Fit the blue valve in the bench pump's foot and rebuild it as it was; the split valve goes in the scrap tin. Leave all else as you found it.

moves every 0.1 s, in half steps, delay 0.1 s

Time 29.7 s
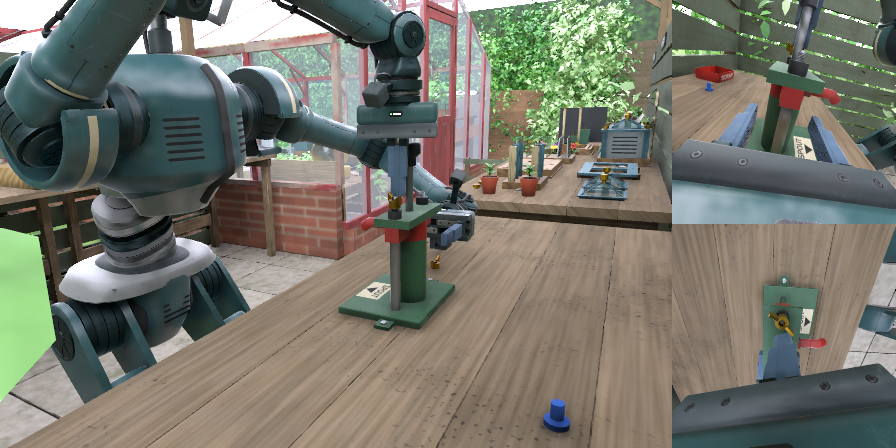C514 R521532427500600500403500524000e460451391 L537555445452500412412500548068e525527550

R469500454
R497500448
R516500455
R523500475
R521500489
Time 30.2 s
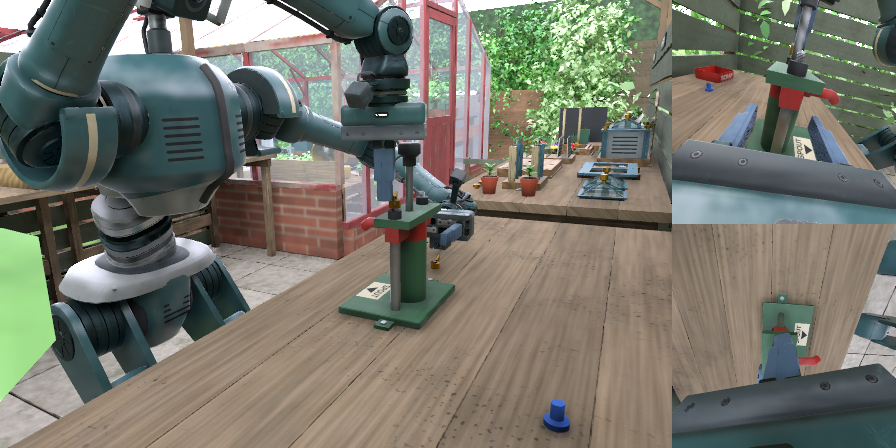C514 R519532417500600501403500524000e457451384 L537555445452500412412500548068e525527550

R513500494
hold
hold
hold
R502490500 L495502491
R502482502500496500527 L489504479
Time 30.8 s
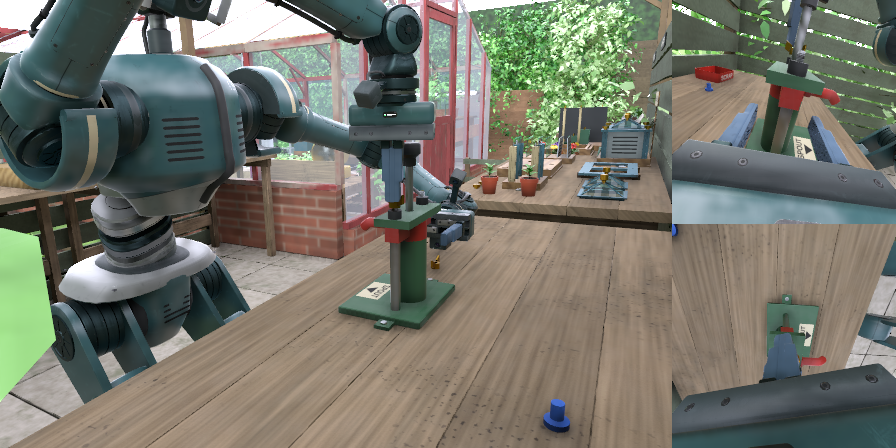C514 R521532416500600500403500524000e458452384 L537555444452500412412500548068e526527550

R503482506500480500500 L479506465
R501488510500460500500 L473506455500502500500
R502494516500440500500e506508497 L476502457
R503500518500428500500 L483500466
R503502518500432500500 L487500478
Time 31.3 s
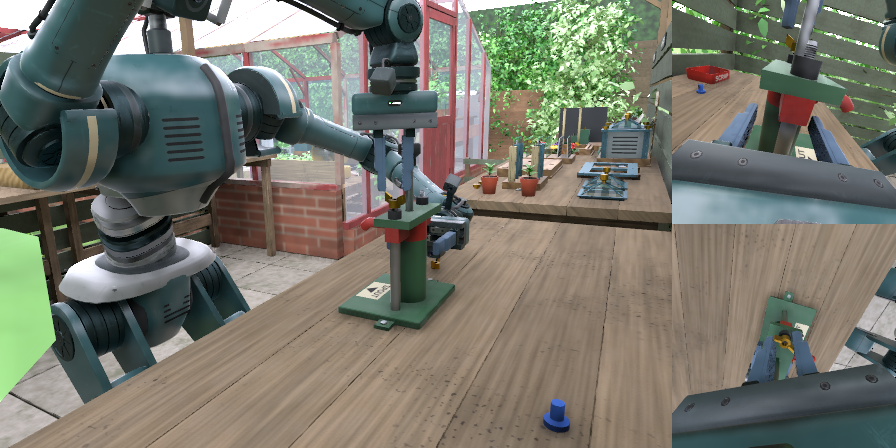C514 R522528419500600500401500489027e459454384 L531556434451500413413500549068e527530544

R502502514500446500500 L492500487500500500460
R501502510500462500500 L497500494500500500460
R503502506500476500500 L500500498500500500460
L502500500500498500460
R500500500 L502500500500498500490
